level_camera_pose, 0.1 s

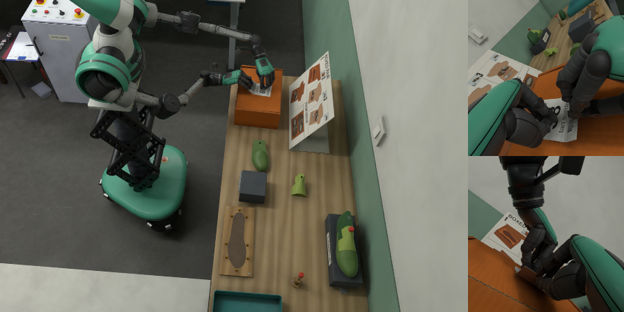R 134 1368 1380, 84 53 -10, 52 -85 -7, 0, tips 15 39 124, 22 49 125, 5 49 123, -12 47 121, -28 49 109. L 196 1384 1379, 11 96 -25, -35 27 90, 0, tips 12 -45 119, 23 -46 124, 3 -52 126, -13 -51 121, -27 -53 109. Base. Camera 1513, 3 82 57, 100 -4 0
R533842595584553490552415493000t500500500i500500500m500500500r500500500l500500500 L549846595511596475465527590000t500500500i500500500m500500500r500500500l500500500 B500500500

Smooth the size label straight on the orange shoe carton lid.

R534842595584553490553415493000t500499500i500501500m497501500r500501500 L548848595510597476465526590000t502504501i502496502m500501501
